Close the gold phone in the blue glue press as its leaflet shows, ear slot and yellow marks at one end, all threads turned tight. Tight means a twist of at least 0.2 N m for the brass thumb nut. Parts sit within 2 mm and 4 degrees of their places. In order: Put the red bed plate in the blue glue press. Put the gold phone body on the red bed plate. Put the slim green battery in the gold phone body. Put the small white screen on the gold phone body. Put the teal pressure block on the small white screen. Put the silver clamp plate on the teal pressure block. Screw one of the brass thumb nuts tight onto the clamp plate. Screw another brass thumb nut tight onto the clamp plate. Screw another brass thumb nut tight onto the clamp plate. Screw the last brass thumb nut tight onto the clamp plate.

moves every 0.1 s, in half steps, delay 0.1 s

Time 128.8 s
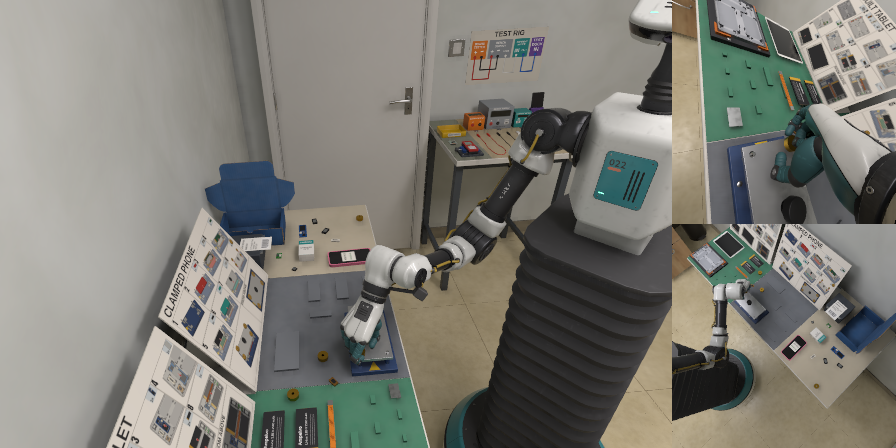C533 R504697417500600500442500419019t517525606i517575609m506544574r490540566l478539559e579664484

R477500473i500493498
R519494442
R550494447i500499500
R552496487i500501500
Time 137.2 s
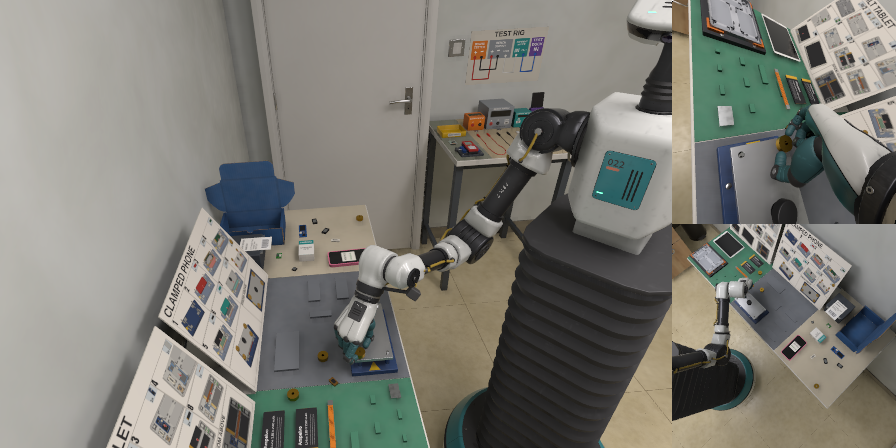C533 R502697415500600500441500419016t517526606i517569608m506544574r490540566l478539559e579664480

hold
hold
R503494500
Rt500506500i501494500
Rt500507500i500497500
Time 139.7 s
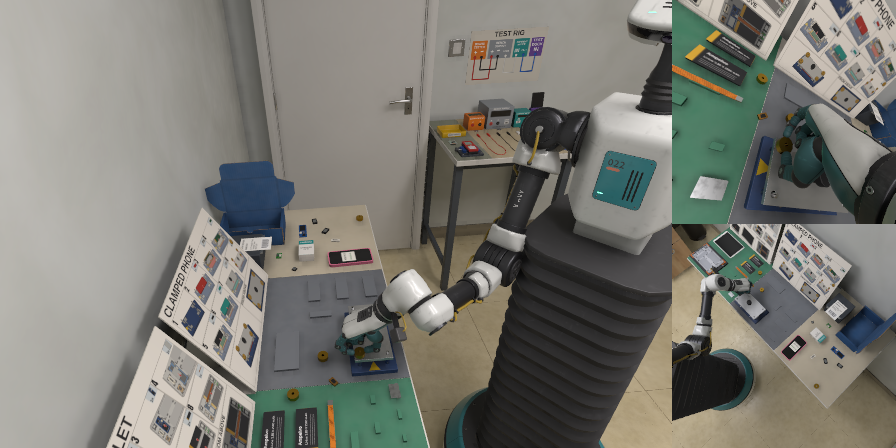C533 R502697415500600500401500513011t509530606i520566608m506545563r490542556l478541551e591665457

Rt499495501i500505500
Rt500496500m500500501r500500501l500500501
Rt505498499i499501500m500499505r500499502l500499503
Rt507499499i498500499m500500506r500499505
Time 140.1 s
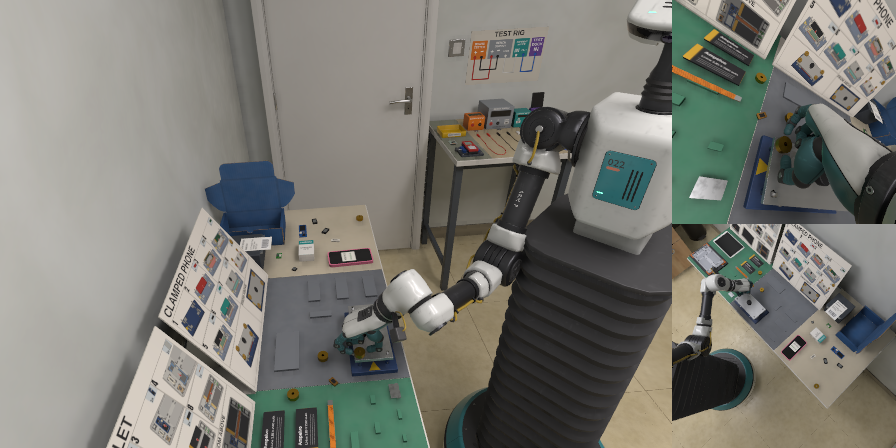C533 R502697415501600500401501514019t508524607i520571608m506545564r490541557l478541552e591665457

Rt506500500m500500506l501498505
Rt504500500m500500506
Ri499500500m500499505r500500502l500500503
Rr500500502l500500502
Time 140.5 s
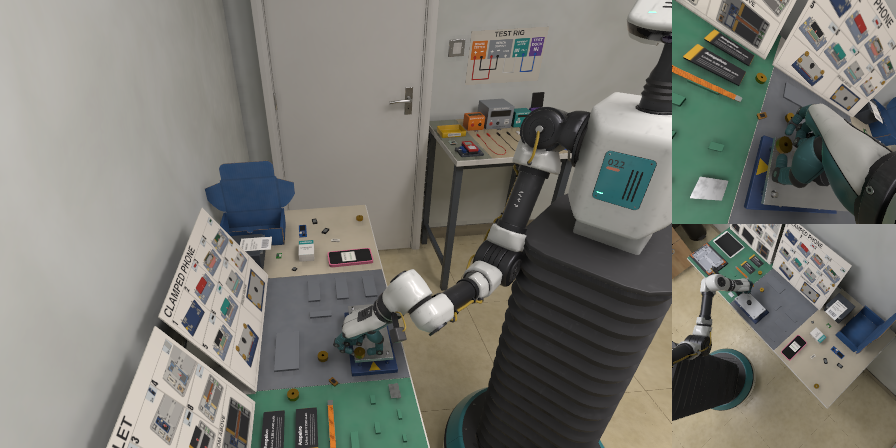C533 R502697415501600500401501514019t515523607i518571607m506544571r490540562l479539556e591665457

Rt501500500r500500502l500500502
R503498500500492500500r500500502
R503498503500460500500r500500502
R501498507500422500500r500500502
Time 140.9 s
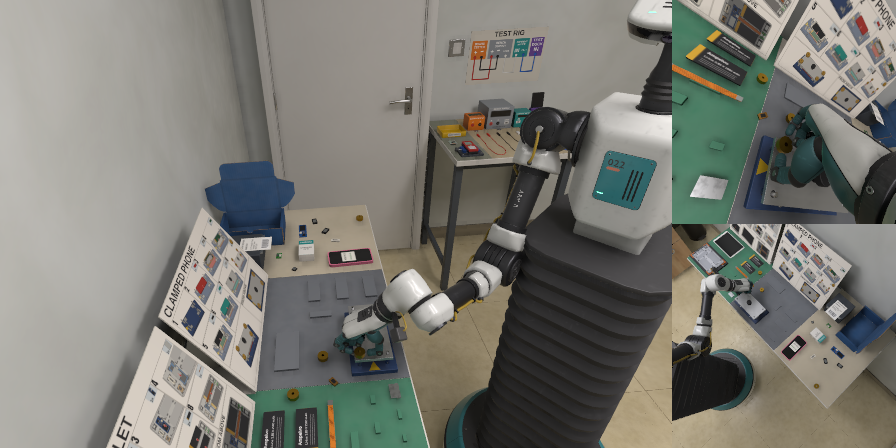C533 R503697415501600500401501510019t517523607i517571607m506544574r490540564l478539559e591665457

R501496507498398501500
R501494504498394501500
R500494500497394500500
R500496497499398498500t501506500i501494501
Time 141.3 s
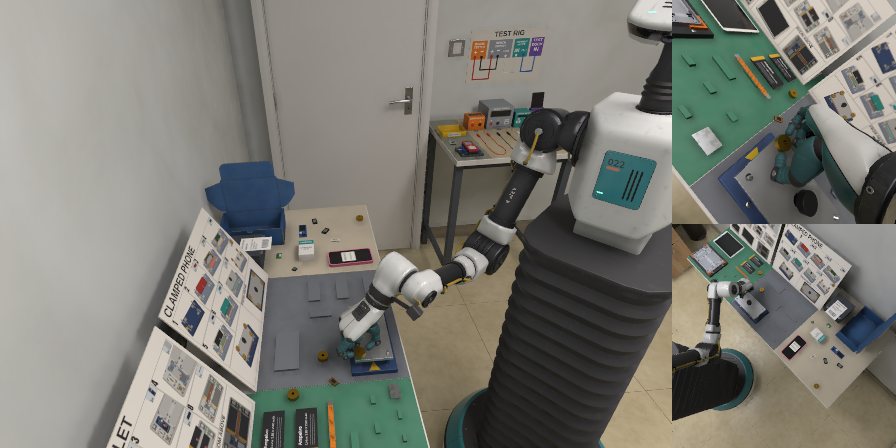C533 R502697416500600501420501440019t517523607i517571607m506544574r490540566l479539559e585666475

R500494497497432500500t501512500i502489501
R502494499498470501500i501489500
R504496499t500504500i500498499
Rt500505495i502490493m500500499r500500499l500500499
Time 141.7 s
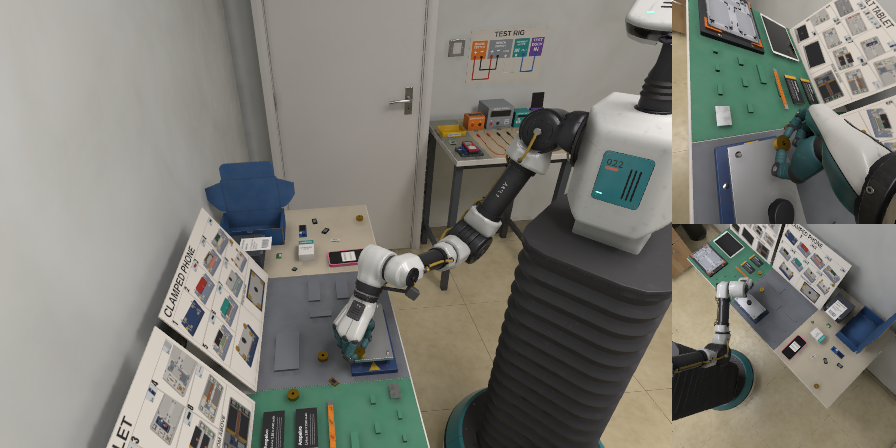C533 R502697416500600500441500419011t517529608i517566610m506544574r490540566l479539559e579664480

Rt501514491i504481487m500500497r500500497l501500497
R503498500499506498500t503521487i506475483
R504496499500530500500i505476485m500500497r500500497l501501497
R506496500500558500500t503523487i506475484m500500497r500500497
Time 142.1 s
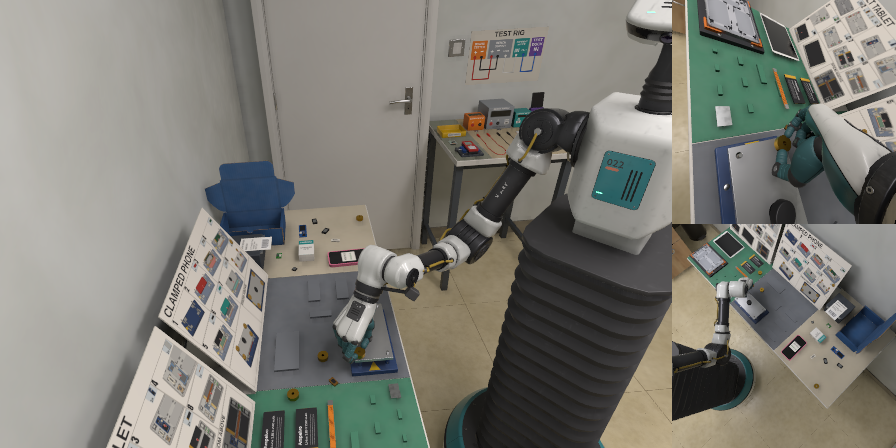C533 R502697416501600500436501423011t516529606i517565608m506544571r490540563l479540556e580665479

R507496499501576502500m500500497r500500497l500500498
R507496499501580502500m500500497r500500497l500500498
R506496500501582502500
R504498502501582502500t511523487m500500497r500501497l500501498
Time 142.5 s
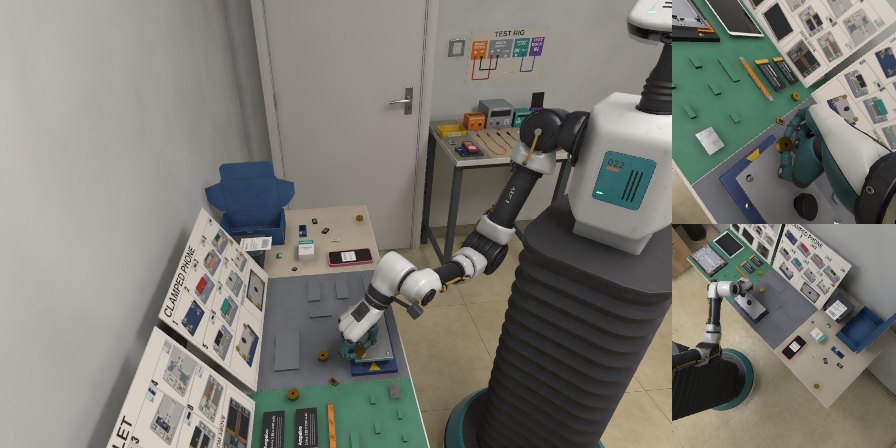C533 R502697415501600500409501458010t509530606i518565608m506544567r490540559l479540554e587667471

R503498503501584502500
R503498503501580502500t517523487m500500497l500501498
R504498505501556502500t519523486i504475484m500501498r499501499
hold
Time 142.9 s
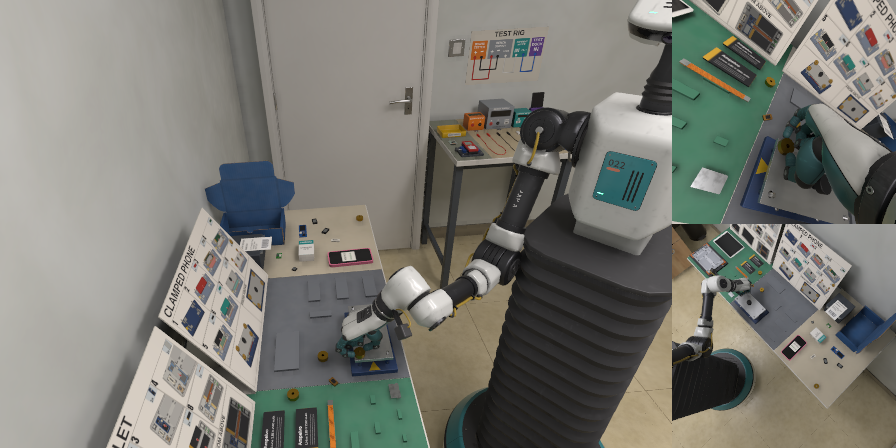C533 R502697414500600499400500509008t501531606i520564609m506544563r490541557l478541551e591665458

Rt523523485m500501499r500502499l500501500
R506498508
hold
Rt512513495i501485492
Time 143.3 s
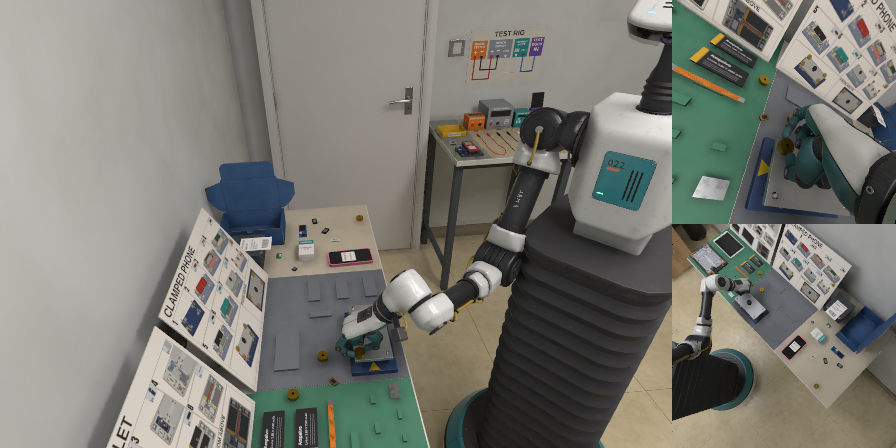C533 R502697414500600499401500511008t502532606i520564609m506545563r490543556l478542551e591665457

Rt499500500i500499500r500499500
Rt498497500i499502500
Rt497495500i499504500
Rt502492501i499507499m500499503r500499502l500499502
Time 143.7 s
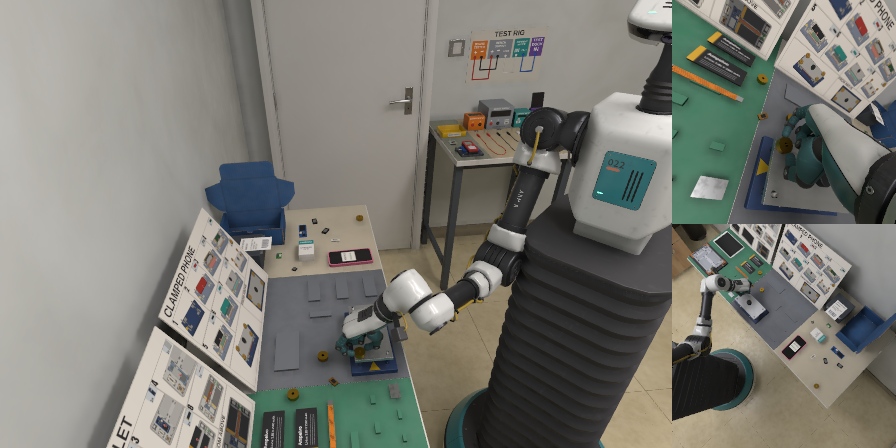C533 R502697415500600500401500513011t501530606i520566610m506545563r490542556l478542551e591665457

Rt509494501i499506498m500499506l500499503
R502496499t512497500i497503499m500500506r500499506l501498505
Rt510499499i497499499m500500506r500499504l500499503
Rt506500499m500500505l500500503
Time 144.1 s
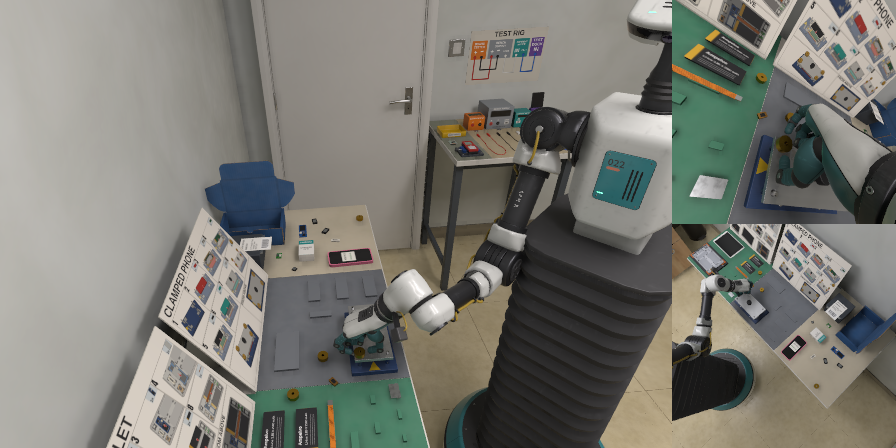C533 R503697415500600500401500513020t513523607i518572608m506544570r490540562l478540556e591665457

Rt503500500m500499504r500500502l500500502
Rt502500500
Rr500500502l500500501
Rm500500501r500500502l500500501
R500492500t500497500i499503500r500500502
R494474502500498500500i500503500l501499501
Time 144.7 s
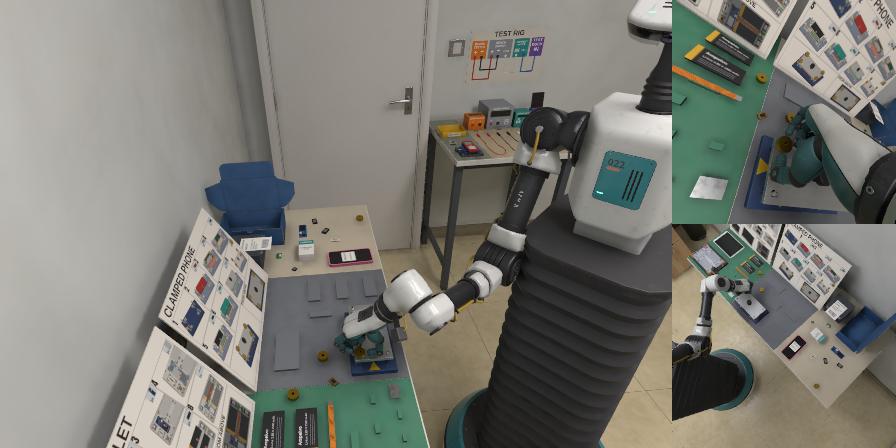C533 R503697415500600500401500513019t516523606i517571607m506543574r491540564l478540558e591665457

R484454506500492500500l501499501
R459458516500478500500
R432476528500466500500
R415492535500458500500
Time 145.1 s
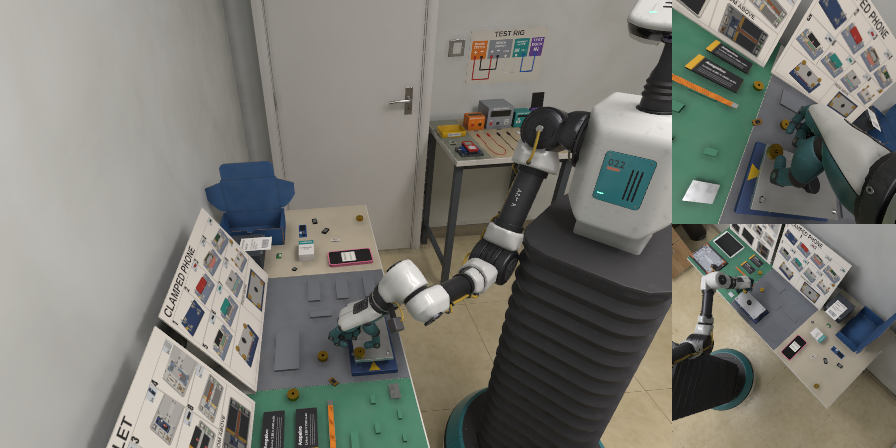C533 R497691417500600500400500504023t516521606i517573607m506543574r491540566l479539559e583664461

R413498534500456500500
R434518527500466500500
R459534516498478501500
R482538507
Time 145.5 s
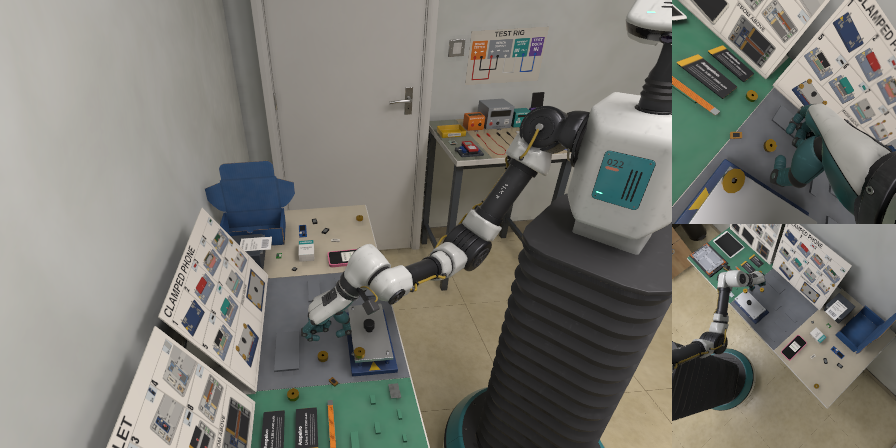C533 R482692423501600501402501480023t516521606i517574607m506543574r491540566l479539559e573660468

R497528503498496501500
hold
R504504502
R503498500501500502500
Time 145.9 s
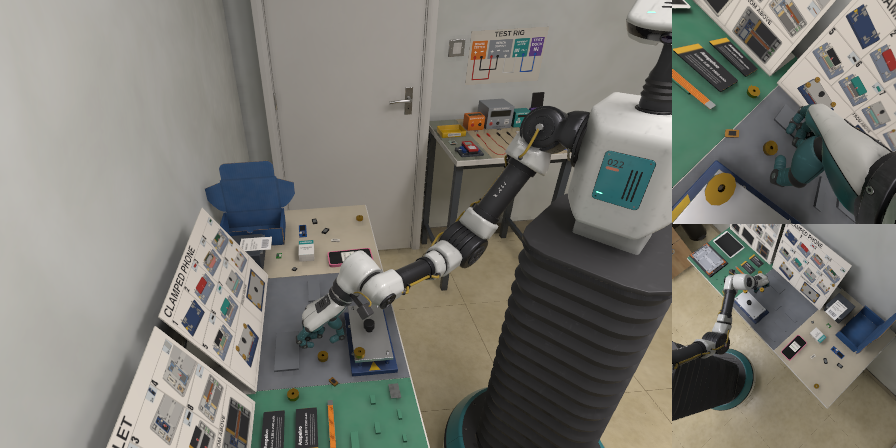C533 R480698424501600500403501475023t516521606i517574607m506543574r491540566l479539559e572660470

hold
hold
hold
hold
R502510499
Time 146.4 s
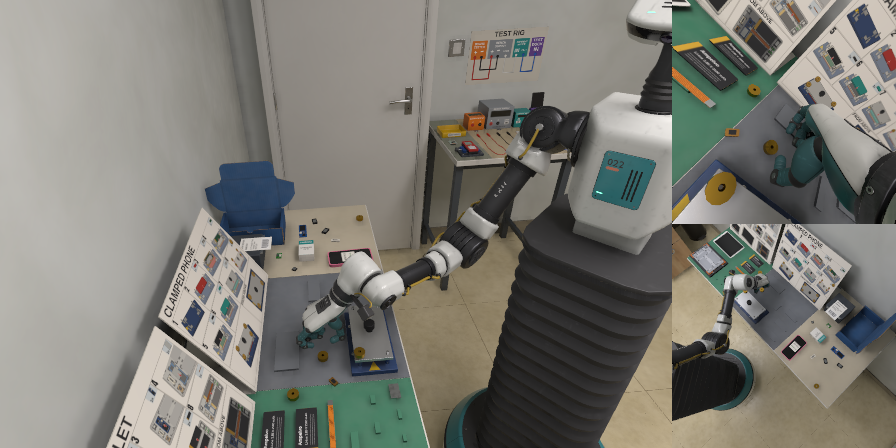C533 R480698424500600500403500475023t516521606i517574607m506543574r491540566l479539559e573660470

R502526496
R502536496
R503536497
R503530500
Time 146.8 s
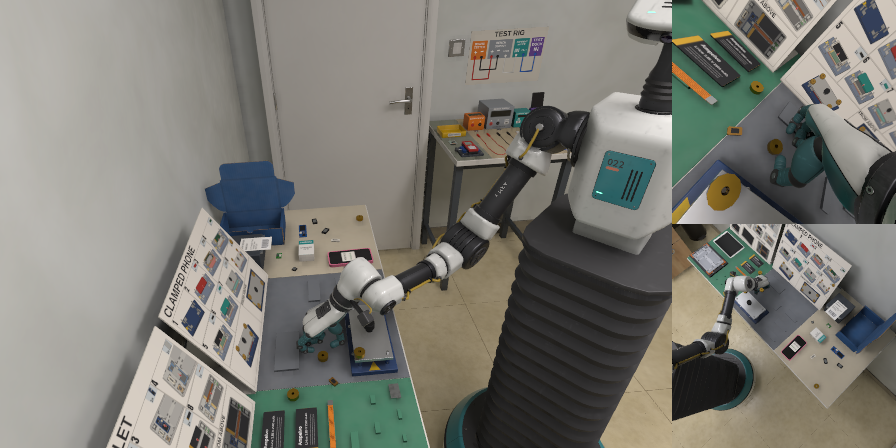C533 R480704423500600501403500475023t516521606i517574607m506543574r491540566l479539559e573660469

R503522500498500501500
R503512500
R503508500
R503502500
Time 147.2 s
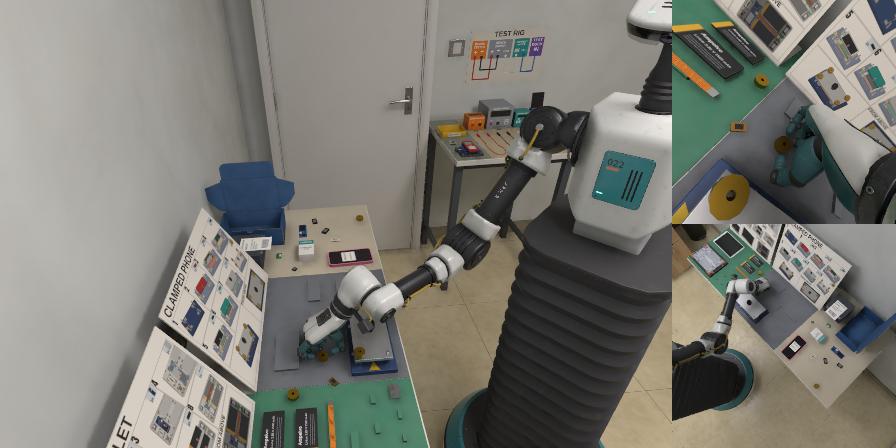C533 R480708423500600500403500475023t516521606i517574607m506543574r491540566l479539559e574660469

hold
hold
Rt501510500i501490500
Rt500502500i500498500m500500499
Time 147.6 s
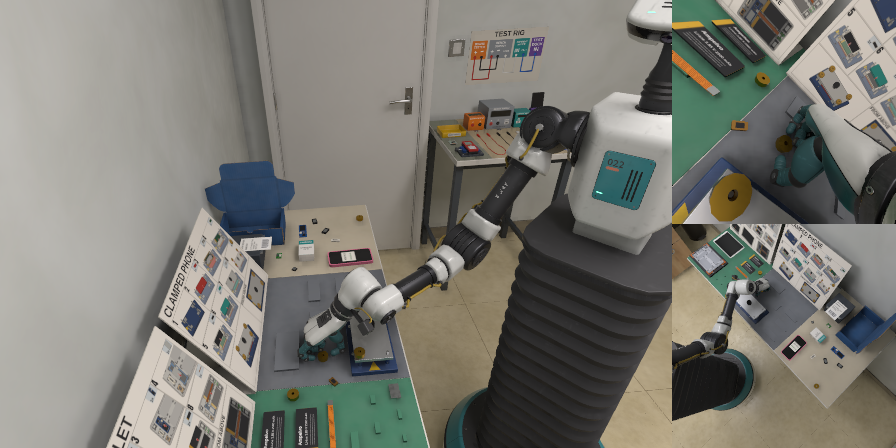C533 R480709423500600500403500475022t516521606i517573607m506543574r491540566l479539559e574660469

Rt501503500i500497500m500501500
Ri500495500
Rt500502500i500495500
Rt500503500i500496500
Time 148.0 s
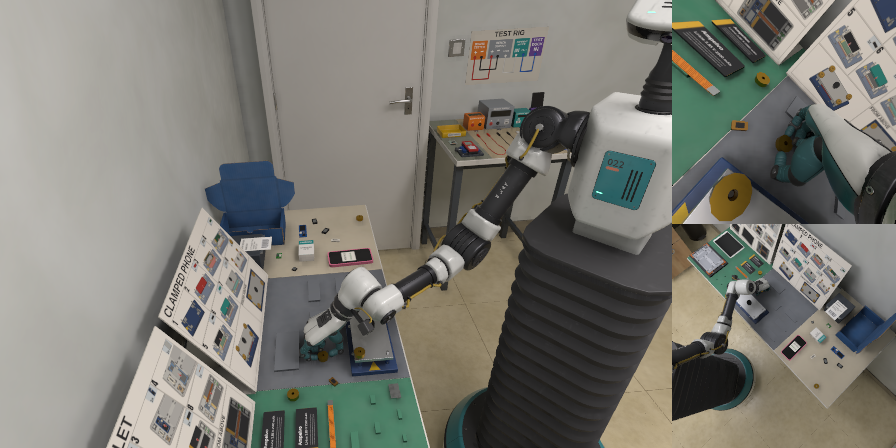C533 R480709423500600500403500475014t517526607i517565608m506544574r491540566l479539559e574660469

Rt500500499i500499500m500499500
Rt500502499i500497499m500499499l500500499
Rt500504498i501495497m500500497r500500497l500500497
Rt500506498i501494497m500500497
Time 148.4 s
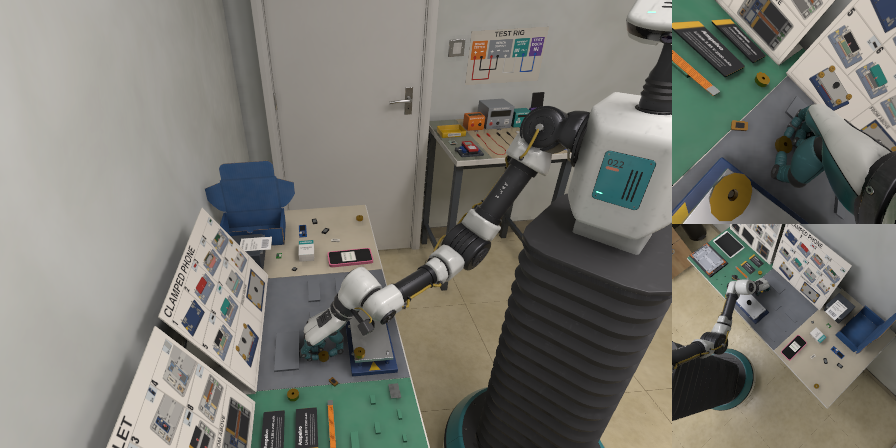C533 R480709423500600500403500475012t517527606i518564608m507543573r491540565l479539558e574660469

Rm500500497r500500497l501500497
Rt501506498i501493497m500500497r500500497
Rm500500497l501501498
Rm500500497r499500497l500500498
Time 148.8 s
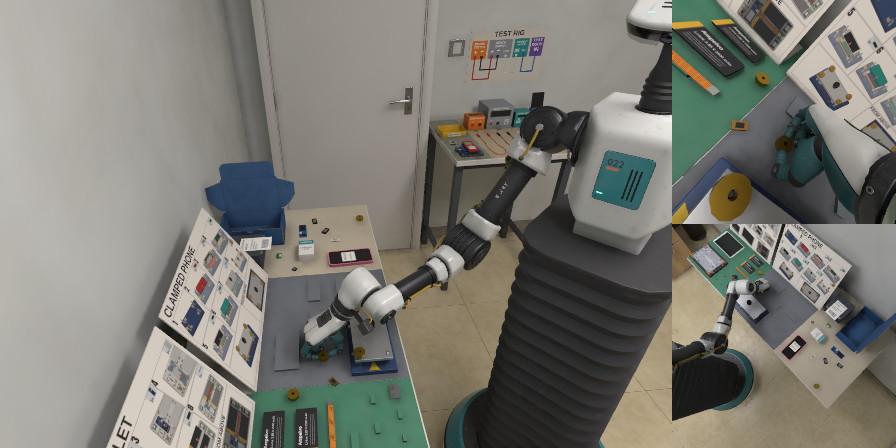C533 R480709423500600500403500475011t518528606i518565608m507544569r491540561l479540555e574660469

hold
R502492499t500505498m500500497r500501497l500500498
R503468500
R507440502500498500500m500500497r500501498l500501498
